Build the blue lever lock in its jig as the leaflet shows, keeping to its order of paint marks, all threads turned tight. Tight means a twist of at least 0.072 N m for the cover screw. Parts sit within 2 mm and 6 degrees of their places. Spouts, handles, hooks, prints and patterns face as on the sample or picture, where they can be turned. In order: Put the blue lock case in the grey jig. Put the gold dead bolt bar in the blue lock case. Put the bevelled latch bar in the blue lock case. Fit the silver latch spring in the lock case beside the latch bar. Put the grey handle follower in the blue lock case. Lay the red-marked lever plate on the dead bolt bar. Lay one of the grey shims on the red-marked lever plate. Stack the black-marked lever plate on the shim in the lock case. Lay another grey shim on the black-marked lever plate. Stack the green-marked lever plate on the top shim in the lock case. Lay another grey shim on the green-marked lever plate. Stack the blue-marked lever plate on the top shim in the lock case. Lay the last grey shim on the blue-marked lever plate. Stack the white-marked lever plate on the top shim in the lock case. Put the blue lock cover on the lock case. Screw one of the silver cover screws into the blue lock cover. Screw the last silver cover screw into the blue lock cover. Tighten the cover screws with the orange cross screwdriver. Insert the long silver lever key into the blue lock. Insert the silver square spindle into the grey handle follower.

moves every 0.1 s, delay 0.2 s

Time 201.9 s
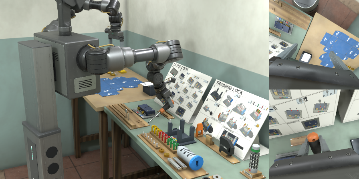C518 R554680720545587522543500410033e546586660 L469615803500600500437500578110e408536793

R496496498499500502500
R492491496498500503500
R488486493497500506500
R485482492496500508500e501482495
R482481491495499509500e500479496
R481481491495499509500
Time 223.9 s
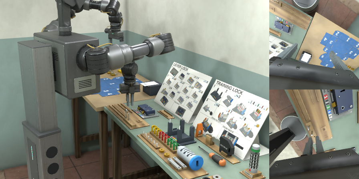C518 R493675708501600500594500533012e538579674 L469615803500600500437500578110e408536793

R497506504501497500500
hold
hold
hold
hold
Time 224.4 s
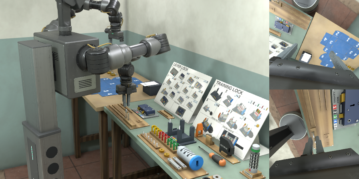C518 R489678712500600500590500544012e532581681 L469615803500600500437500578110e408536793

R499511500
R499520500
R499522500
R500517500
R500510500
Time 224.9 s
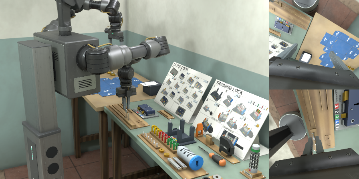C518 R488683712500600500590500543012e532584681 L469615803500600500437500578110e408536793

R499504500
hold
hold
R500500500500500500488
hold
hold
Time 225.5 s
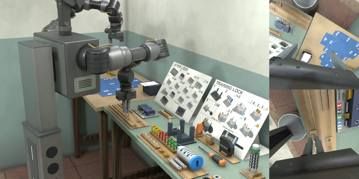C518 R488687712500600500590500543012e532589682 L469615803500600500437500578110e408536793

hold
R500498500
R500490500
R501480501
R507473508
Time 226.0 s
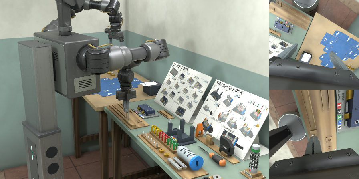C518 R488686712500600500590500543003e532588682 L469615803500600500437500578110e408536793

R515472516
R524481527
R530493534
R533500538
R534500539
